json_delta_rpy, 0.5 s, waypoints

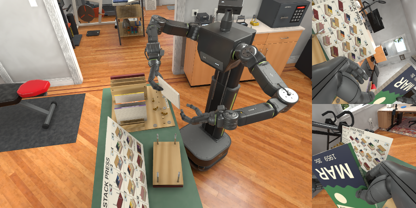R 589 94 335, -26 72 -64, 95 6 -31, 3, tips 13 31 105, 18 46 106, 4 47 106, -10 46 102, -23 42 91. L 569 250 297, 8 -99 15, -91 -1 41, 26, tips 13 -20 104, 17 -58 105, 3 -58 105, -11 -59 102, -23 -61 91. Base. Camera 1044 705 922, -41 -61 -68, -82 57 -2

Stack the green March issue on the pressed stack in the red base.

{"right": {"position": {"x": -0.3, "y": -0.4, "z": 0.4}, "rotation": {"roll": 0.1, "pitch": -0.1, "yaw": 0.4}, "grip": 0.00, "thumb": {"thumb_x": 0.5, "thumb_y": 29.1, "thumb_z": -14.5}, "index": {"index_x": -2.6, "index_y": -20.1, "index_z": -9.8}, "middle": {"middle_x": 0.1, "middle_y": -3.9, "middle_z": -1.5}, "ring": {"ring_x": 1.0, "ring_y": -5.0, "ring_z": -3.0}, "little": {"little_x": 0.0, "little_y": 0.8, "little_z": 0.0}}, "left": {"position": {"x": 2.4, "y": -47.4, "z": 12.8}, "rotation": {"roll": 2.2, "pitch": -2.2, "yaw": 1.0}, "grip": 0.21, "thumb": {"thumb_x": 0.0, "thumb_y": -5.0, "thumb_z": 0.0}, "index": {"index_x": 0.0, "index_y": 4.0, "index_z": 0.0}, "middle": {"middle_x": 0.0, "middle_y": 4.1, "middle_z": 0.0}, "ring": {"ring_x": 0.0, "ring_y": 5.2, "ring_z": 0.0}, "little": {"little_x": 0.0, "little_y": 5.0, "little_z": 0.0}}, "base": {"forward": 0.3, "left": 0.0, "turn_left": 0.0}}
